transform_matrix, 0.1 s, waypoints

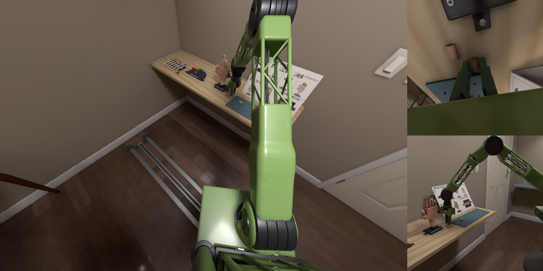R 950 79 7, 0 0 -100, 82 -57 0, 19. Base. Camera 12 203 725, 57 7 -82, 12 -99 0
matrix: 0.573 0.820 -0.001 0.950 0.820 -0.573 -0.003 0.079 -0.003 0.001 -1.000 0.007; gripper: 0.019
base: 0.000 0.000 0.000

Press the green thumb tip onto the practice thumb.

matrix: 0.573 0.820 0.000 0.950 0.820 -0.573 -0.003 0.079 -0.003 0.002 -1.000 0.014; gripper: 0.000
